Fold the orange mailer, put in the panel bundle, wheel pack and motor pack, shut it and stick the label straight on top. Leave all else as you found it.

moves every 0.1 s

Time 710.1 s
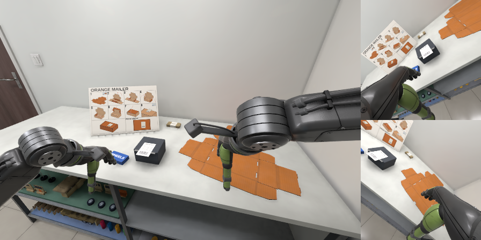C528 R530576324500600501513499599096t515488623i521606624m504606625r487607622l472604602e595508269 L435598336500600499487499401096t515512623i521394624m504394625r487393622l472396602e380587273 E507527

R501499499 L501499499
R501496499 L501496499
R501490499e500491500 L501489499e500491500
R501481499e500482500 L501480499e500482500
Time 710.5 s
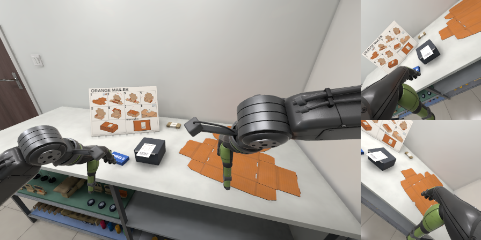C528 R530575324500600501513499599096t515488623i521606624m504606625r487607622l472604602e595509269 L435597336500600499487499401096t515512623i521394624m504394625r487393622l472396602e380588273 E507527

R501476499e500478499 L501475499e500477501
R501476498e501480499 L501476499e501479502
R501477499e501480499 L501477499e501480501
R501482499e500480501 L501481499e500481498
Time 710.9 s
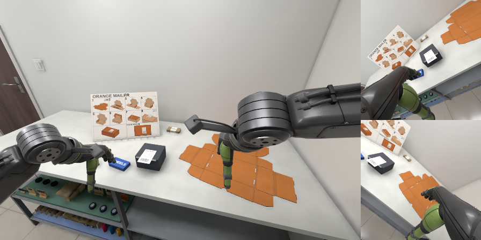C528 R530574325500600501513499599096t515488623i521606624m504606625r487607622l472604602e595509268 L435596336500600499487499401096t515512623i521394624m504394625r487393622l472396602e380588274 E507527

R501490499e499485502 L501490499e499486496
hold
hold
hold
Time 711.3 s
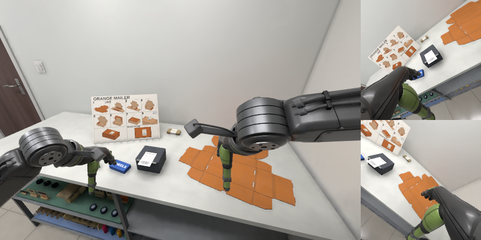C528 R530576324500600500513499599096t515488623i521606624m504606625r487607622l472604602e595508269 L435598336500600499487499401096t515512623i521394624m504394625r487393622l472396602e380587273 E507527

hold
hold
B503506496
B510517487
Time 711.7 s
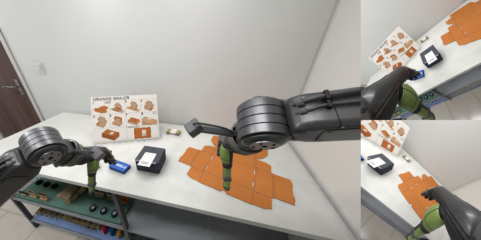C527 R530576325500600501513499599096t515488623i521606624m504606625r487607622l472604602e594508270 L435597337500600499487499401096t515512623i521394624m504394625r487393622l472396602e379587272 E507527

B517530477
B521537473
B521535474
B515526481
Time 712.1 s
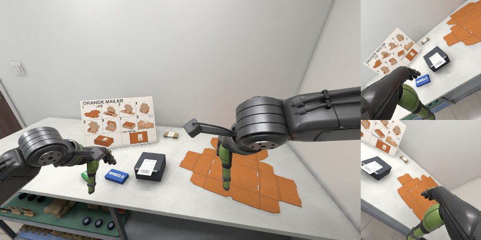C528 R530576324501600500513500599096t515488623i521606624m504606625r487607622l472604602e598508268 L436599336501600499487499401096t515512623i521394624m504394625r487393622l472396602e383587270 E508527

B507512491
R509498493
hold
hold
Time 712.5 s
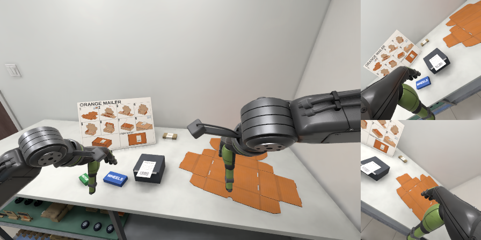C527 R531576324500600501513499599096t515488623i521606624m504606625r487607622l472604602e595508269 L436597336500600500487499401096t515512623i521394624m504394625r487393622l472396602e379587274 E507527

hold
hold
hold
hold
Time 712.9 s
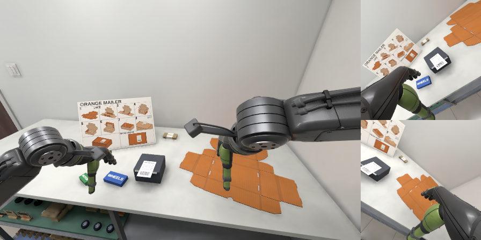C528 R530576324500600500513499599096t515488623i521606624m504606625r487607622l472604602e595508268 L435598336500600499487499401096t515512623i521394624m504394625r487393622l472396602e380587272 E507527

hold
hold
E499502
E493518
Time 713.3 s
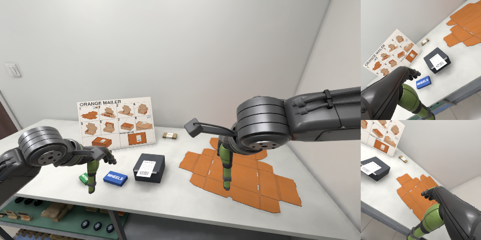C528 R530576325500600501513499599096t515488623i521606624m504606625r487607622l472604602e595508269 L435598336500600499488499401096t515512623i521394624m504394625r487393622l472396602e379587273 E507528

E483544
E474567
E472573
E479555
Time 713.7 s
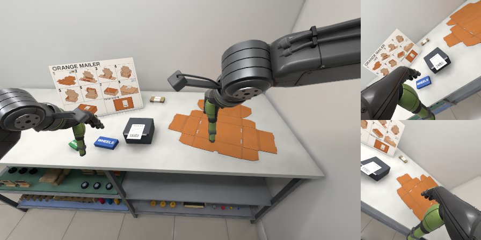C543 R520570329500600501502499600096t515488623i521606624m504606625r487607622l472604602e590502280 L424592331500600499498499400096t515512623i521394624m504394625r487393622l472396602e376581262 E502543

hold
hold
hold
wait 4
R500499499
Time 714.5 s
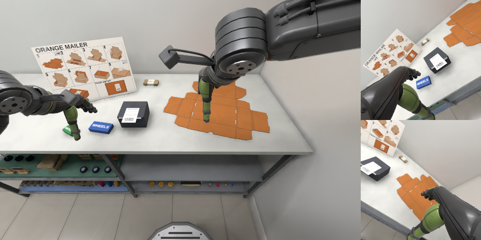C547 R517569330500600501500499600096t515488623i521606624m504606625r487607622l472604602e589501283 L422590329500600499501499400096t515512623i521394624m504394625r487393622l472396602e375580259 E500547

R499499500500499500500
R496498501501497500500e501506505
R493497503501495501500e502510509
R491496505501494502500e502512511 L501499499
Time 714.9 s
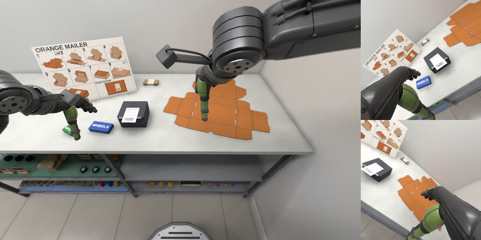C547 R515568331500600501495499600096t515488623i521606624m504606625r487607622l472604602e589503286 L422590329500600499501499400096t515512623i521394624m504394625r487393622l472396602e375580259 E500547

R489495506502493502500e502515513
R487494508502491502500e502520516
R487493510502491502500e502523517
R488492513503491503500e503527517
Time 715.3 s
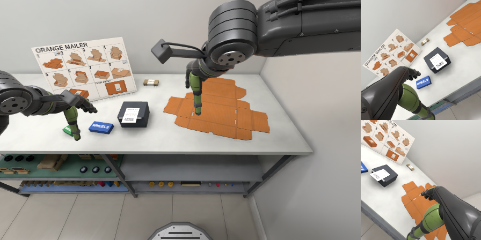C547 R509566335497600504483496598096t515488623i521606624m504606625r487607622l472604602e590511292 L421591329500600499501499400096t515512623i521394624m504394625r487393622l472396602e375580259 E500547

R489491515504491504500e504531517
R493490518504492504500e504534517
R497491522504494504500e505536516
R503492525504496505500e506540514
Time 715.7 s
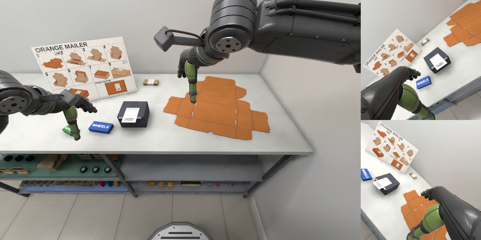C547 R505562344491599509472489595096t515488623i521606624m504606625r487607622l472604602e591526300 L422590329500600499501499400096t515512623i521394624m504394625r487393622l472396602e375580259 E500547

R509494528504497505500e506544512
R517498530503499504500e506546509
R525503532502501503500e505546506
R533509533501504503500e506546502
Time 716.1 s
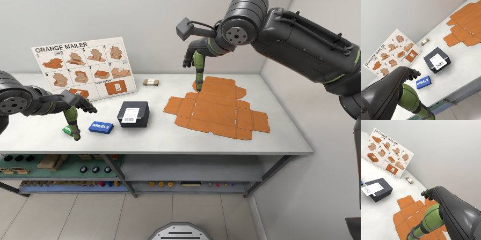C547 R511561358485598512471484594096t515488623i521606624m504606625r487607622l472604602e593545304 L422591329500600499501499400096t515512623i521394624m504394625r487393622l472396602e375580259 E500547

R541515533500506502500e506548498
R548522531499507500500e506547495
R554529527498508499500e507545491
R558535522496508499500e507542488
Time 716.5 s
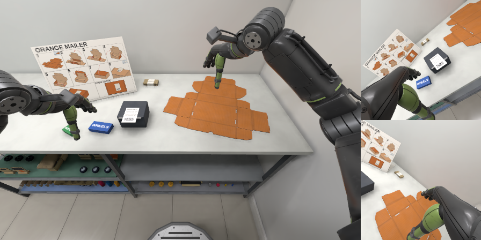C547 R532571372485598512481485597096t515488623i521606624m504606625r487607622l472604602e596565301 L421590329500600499501499400096t515512623i521394624m504394625r487393622l472396602e375580259 E500547

R560541516494509498500e506540486
R561543510493509496500e505537484
R561545504493509496500e505533483
R558545498492508496500e505529482
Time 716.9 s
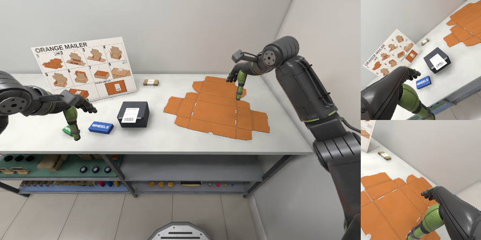C547 R555588376490599504492495600096t515488623i521606624m504606625r487607622l472604602e599582294 L421590329500600499501499400096t515512623i521394624m504394625r487393622l472396602e374580258 E500547

R554544493491507496500e504526483
R548541489492506496500e504522484
R543537486492506496500e504519484
R537531486493505496500e503515487
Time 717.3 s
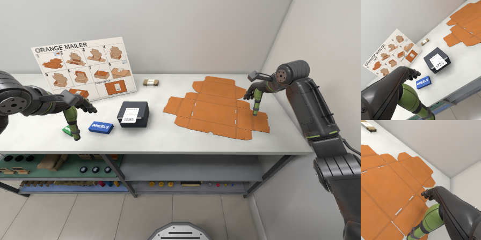C547 R581609372496599491504510599096t515488623i521606624m504606625r487607622l472604602e601592287 L421590329500600499501499400096t515512623i521394624m504394625r487393622l472396602e374580258 E500547

R529525487494504497500e502511489
R522519489495503498500e501508492
R515512492497501499500e501505495
R508506495498501499500e500503497
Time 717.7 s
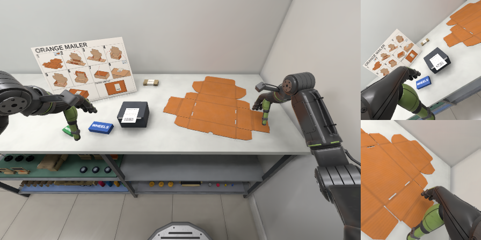C547 R591618367498599483508517598096t515488623i521606624m504606625r487607622l472604602e602596283 L421591329500600499501499400096t515512623i521394624m504394625r487393622l472396602e374580259 E500547

hold
hold
hold
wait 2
R499497499
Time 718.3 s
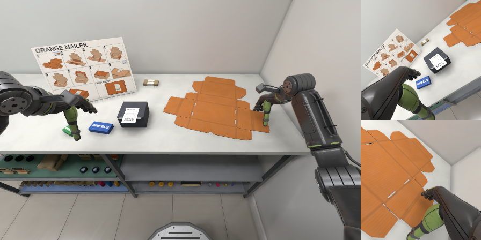C547 R592619367498598482510518598096t515488623i521606624m504606625r487607622l472604602e602596283 L421591329500600499501499400096t515512623i521394624m504394625r487393622l472396602e374580258 E500547

hold
hold
hold
Lt501500500i500499500
Lt524485503i501491496m500495499r500499500
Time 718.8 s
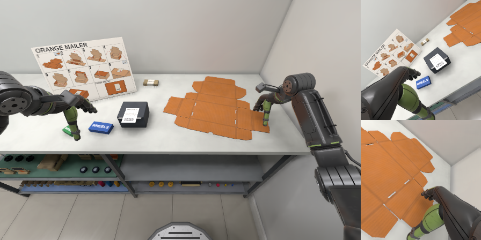C547 R591618367498598482509518598096t515488623i521606624m504606625r487607622l472604602e602596283 L421591329500600499501499400096t515512623i521394624m504394625r487393622l472396602e374580258 E500547

Lt552455494i502480490m500483497r499490497l499497498
Lt556427475i505465476m500470490r498479491l496495496
Lt526414457i505469475m500464481r496476486l491488490
Lt492430459i503484485m500473482r496476482l490483484
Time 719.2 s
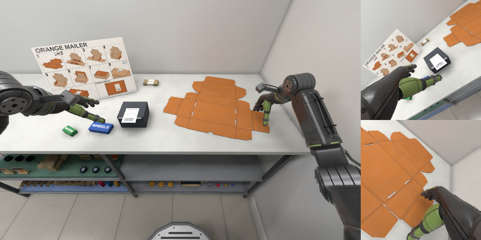C547 R591618367498598482509518598096t515488623i521606624m504606625r487607622l472604602e602596283 L421591329500600499501499400063t579439600i526361603m504362615r485373613l468392600e374580259 E500547

Lt480460475i501495494l492485485
Lt484483490i500498497m501495495r499490491l496492491
Lt492493496i500499499
Rt501501500i500501500 Lt495496498l499498497
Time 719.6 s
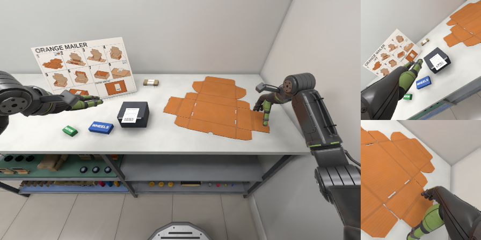C547 R591618367498598482509518598096t515488623i521606624m504606625r487607622l472604602e602596283 L421591329500600499501499400032t559398575i527356596m505347603r482355598l461380588e374580259 E500547

Rt524515503i501509496m500505499r500501500 Lt496498500i500501501r500500499
Rt552545494i502520490m500517497r499510496l499503498 Lt498499500i500499499
Rt556573475i505535476m500530490r498521491l496505496 Li500499499
Rt526586457i505531475m500536481r496524487l491512490 Lt499500500i500501500
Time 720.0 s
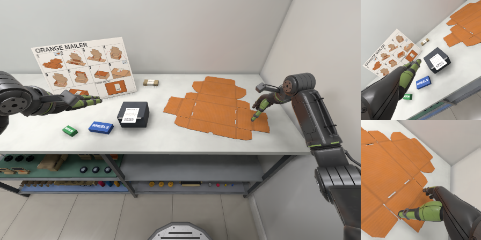C547 R591618367498598482509518598080t569531616i524627613m504625621r486618617l471606601e602596283 L421591329500600499501499400030t556396574i527355596m505347602r482355597l461380588e374580259 E500547

Rt491570459i503516485m501526482r496524483l490517484 Li500500499
Rt480540476i501505494r497515487l492515485 Li500501500
Rt484516491i500502497m500506494r499509491l496508491 Lt501500500
Rt491506497i500501499r500504495
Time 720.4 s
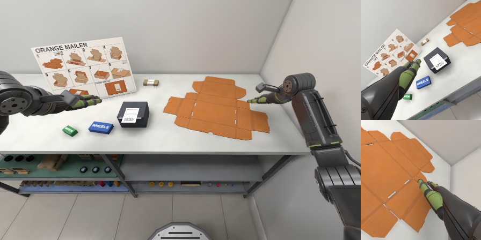C547 R591618367498598482509518598032t561600576i527644597m505652603r482642600l461621588e602596283 L421591329500600499501499400029t555396574i526357596m505347602r482355597l461379588e374580258 E500547

R501500499t495503498l499502497 L505501503500501500500
R502504500i500499501 L519509516501503500500
R502507502i500501499r500501500 L532517528501505500500t501500500
R502509503t500501500i500501499 L537520533501506500500
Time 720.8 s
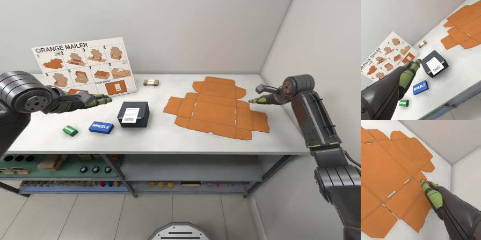C547 R592620368498598482510518598030t556603574i527644597m504654602r483645597l461620588e602597283 L429595336500600499496499400029t556396574i526357597m505347602r482355597l460379588e380585267 E500547

R502508503501499500500i500499500 L537520533502507500500t499500500
R502508502i500500499 L537519531502507500500t497499500
R502507501t501500500i500499500 L537519531502507500500t496499500
R502507501t499500500r500500499 L537520532502506499500t499500500
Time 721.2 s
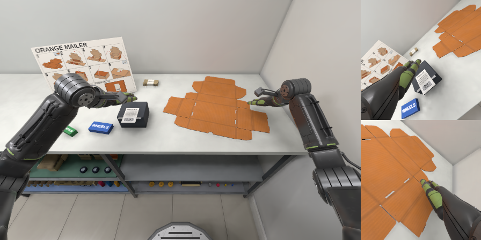C547 R593624369499599483509517598030t556604574i527644596m504654602r483645598l461621588e601597282 L445604351500600501486501401029t554396574i526357597m505347602r482355597l460379588e393592280 E500547

R502507501t499500500 L536520532502506499500
R501506500t498501500r500500499 L536520532502507500500
R500504500t500501500 L536520532502507500500
R499504500 L536520532502506499500
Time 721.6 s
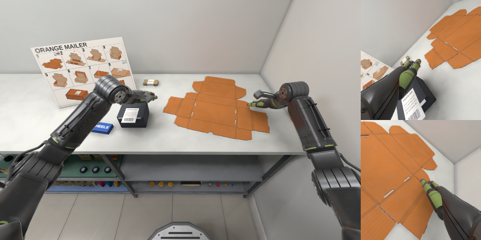C547 R593627369499599483509517598029t556604574i526643597m504654602r483645597l461621588e600598282 L459612364501600502477502403029t555396574i526357597m505347602r482355597l460379588e407596290 E500547

R499504499 L536520532502506499500
R500504499t499500500 L536520532502506500500
R500504500t499500500 L536520532502506500500
R500504500 L535520532502507499500
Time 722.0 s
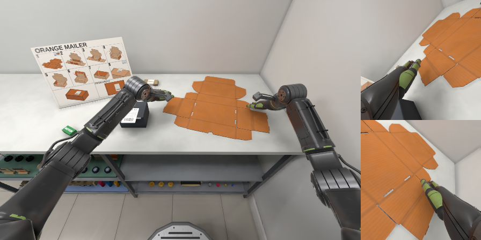C547 R593630370499599483509517598029t555604574i526643597m504654602r483645597l461621588e600599281 L475621378501600504468504405029t555396574i526357597m505347602r482355597l460379588e423595298 E500547

R499504499 L534520531502507499500
R499504499 L533520530502506499500
R499503499 L528521525502505499500
R499503499 L518521516
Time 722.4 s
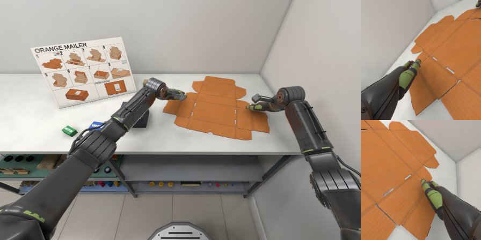C547 R593632370499599483509517598029t555604574i526643597m504654602r483645597l460621588e599600281 L491632394502600505458506409029t555396574i526357597m505347602r482355597l460379588e441590304 E500547

R499503499 L508522508501501499500
R499503499 L502522503
R499504499m500499501 L499519501
L499510500
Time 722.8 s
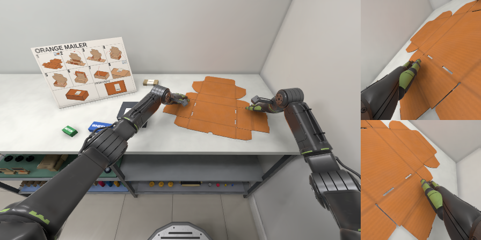C547 R593634370499599484509516598030t555604574i526643597m504655600r483645597l460621588e599600280 L494641397503600506457507410030t555396574i527357596m505346601r482355597l460379588e448590305 E500547

R499502499m501498502 Li500501501
Rm501498503 Lm499501501
Li500501502
R497502498m501497504 L498502495m500502502
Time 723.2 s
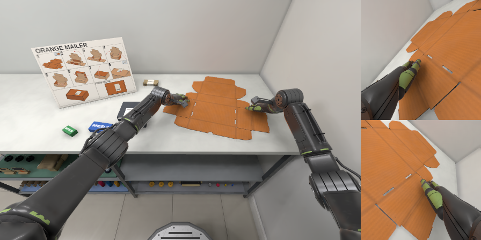C547 R593634370499599485509515598030t555604574i526643597m504655601r483645597l460621588e599601281 L494641397504600507457508410030t555396574i526357597m504346601r482355597l460379587e448590305 E500547

R493503493 L497503486498499501500m500502502l500498497
R490504487498498501500 L495503475497498501500i501500501m500502503
R489503481497496501500m502497504 L493500464495496502500
R490502475497494500500i500499502 L492498459494494502500i501501501m502504505r500501502
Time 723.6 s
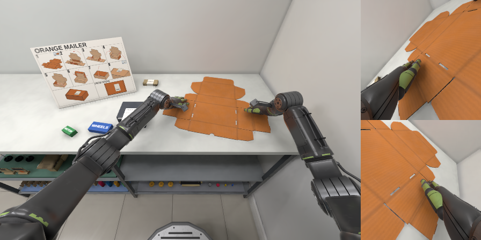C547 R590634366499599485507515599031t555604574i526644596m503657597r482646596l460621588e600603276 L493641388502600505460506408032t555396574i527355595m503343598r482354596l461379588e440597300 E500547

R492502471498492500500i500499502m503495506 L492497458493494502500m502506506r500501502e477514488
R493502470498491501500m504494507r500499502 L493497458493494502500m502506507r500502502
R494502469497490501500i501500501m505494507r500500501 L493497458492494502500i500502502m503506507r500501501
R494502469497490500500m505493509r500499502 L493497458492495502500i500502502r500501502
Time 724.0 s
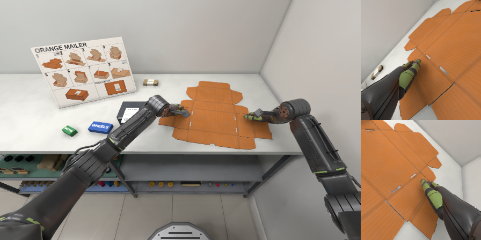C547 R588634356501599486497514599031t555604574i526644597m501657598r482646596l460621587e606605267 L491639373500600499468499405031t555396574i527356596m502344599r482355597l461379588e430603295 E500547

R492502470497491500500i501500500m506492509 L493497458492495502500i500502502m504507507
R490502470497492501500i500498502m507490511r500499501l500502497 L492497458492494502500m503507508
R488503470497493501500i500499501r500499501 L492498458492494502500i500499500r501503503
R486503471497494500500m508491509 L491499459492495502500i500499499r500500499
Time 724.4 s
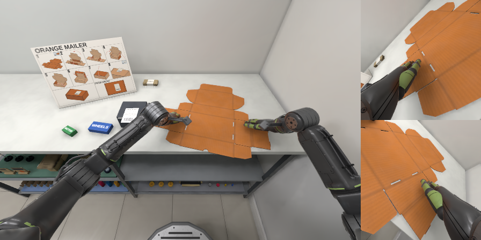C547 R586634345502599486487514598030t555604574i527643597m501655600r482645598l461621587e610605257 L488637356499600491476491403030t555396574i527358598m506344599r482355598l461379588e425608289 E500547

R484503472m509491509r500500499 L489499460493495502500m500509510r500502501
R481503474m510491509 L485500461494496502500r500499499
R477503479m510491510 L481501463m500510511e480504485
R474503483m511491510 L475502466495499501500m500510511
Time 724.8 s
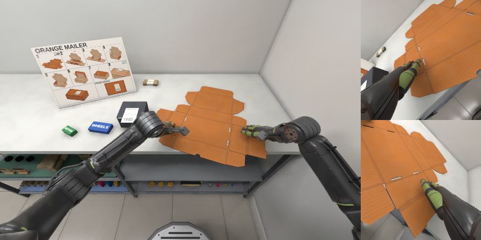C547 R580634335503599487485514598030t555604574i527643597m500654600r482644597l461621588e611606251 L484635340498599487483486402031t555396574i527357597m506344599r482356598l461379588e418611283 E500547

R473503487i500500499m511490510 L469503473m499510511
R473503490m512490510 L466504481
R474503492m515489511 L466504489
R480504494m513489510 L472504494
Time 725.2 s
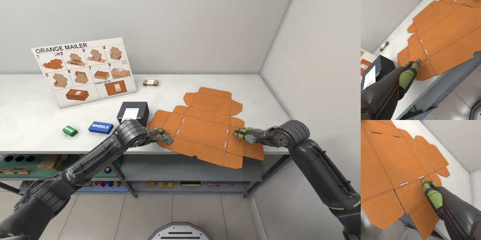C547 R570634331503599487485513598029t555604574i527643597m504654601r482645597l461621588e609609253 L471635331498599486482486403030t555396574i527357597m510345600r482355598l461379587e407610276 E500547

R488505497m511489510 L483504497
R495505498495497500500m509489510
Rm508489511
Lm493510510
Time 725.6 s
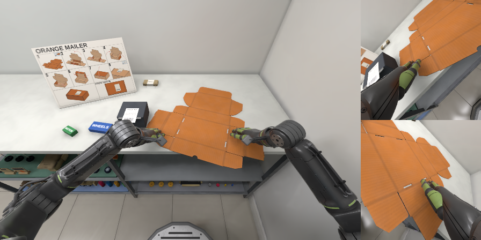C547 R568634331503599487484513598029t555604574i527643596m507653602r482645597l461621588e608610254 L468635330498599486481486403030t555396574i527357597m510346601r482355598l461379587e404610274 E500547

R496503497m507490510 L496501500
R497494498494499500500 L497490504496500501500m492510510l499498497
R500487500493501500500m506491508 L499482513495502502500m491510509
R504485503493505500500m504492507 L505483529494506502500m493507505
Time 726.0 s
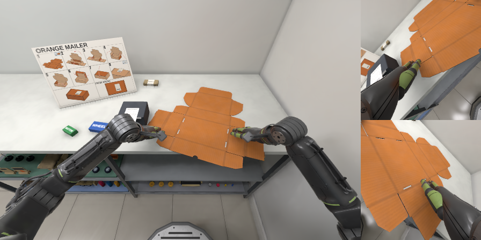C547 R568631331502599484486516598026t555604574i527643596m512646609r482645597l461621587e608609256 L467631333496598483480482404025t555396574i527357597m502355610r482355598l460379587e406608278 E500547

R508487505493509500500m502497503 L511488542494510502500m500495496
R510490507493511500500m494507494 L512491546494511502500m504493494
R510492507494511500500m492508493 L512491547495512502500m504492493
R510494506494511499500m492507493l499502497 L511491547496512502500m502495495
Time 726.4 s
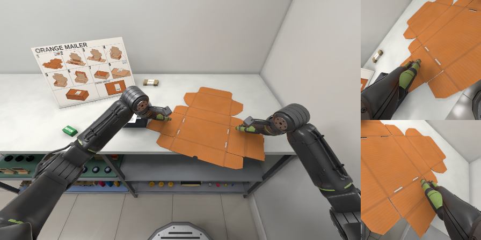C547 R571627333499597475499525597026t555604574i527643596m510648608r482645597l461621587e606607263 L471627349491596475467474409028t555396574i527357597m503351606r482355598l460379587e417599293 E500547

R509496505495510499500m496504495 L510493542496511502500
R506500504496508500500 L507500531497508501500
R504505502497506500500 L504507520499505501500
R501510501 L502514510
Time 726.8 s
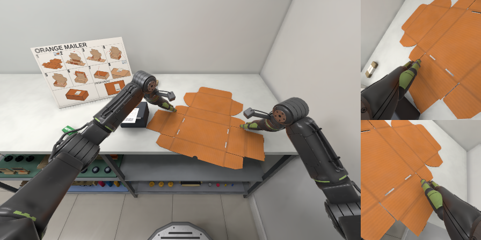C547 R575627335495595468513532594029t555604574i527643596m504653602r482645597l460621587e605606266 L475627366484594471455467417030t555396574i527357597m504346602r482355598l460379587e428591302 E500547

R500511500 L500516503
R500506499 L499510499
R500504499m500499501 L499504499500500500500m500499499
Rm500499502 L499503500
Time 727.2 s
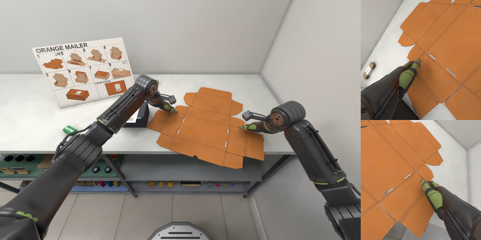C547 R575630336495595470514531594030t555604574i527643596m504654600r482645597l460621587e605607265 L476631368485595473454468417030t555396574i527357597m504345600r482355598l460379587e429592302 E500547

Lm501500499
R499502498m500499502 L500502497m501501501
R496502495 L503502491m501502501
R495502494m501500500 L505502482498499500500
